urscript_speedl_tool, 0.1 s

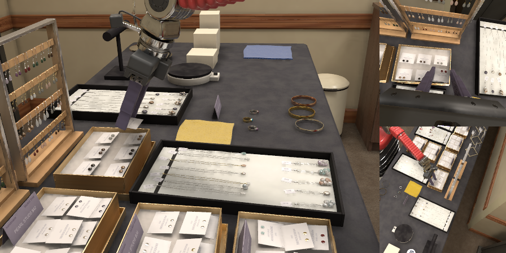R -149 358 804, -41 91 9, 21 -1 98, 49. Camera 1210, -1 43 90, 100 3 0

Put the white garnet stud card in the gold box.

speedl(in_tool([0.033, -0.055, 0.027, 0.03, 0.01, -0.13]), a=5)
rq_move(158)
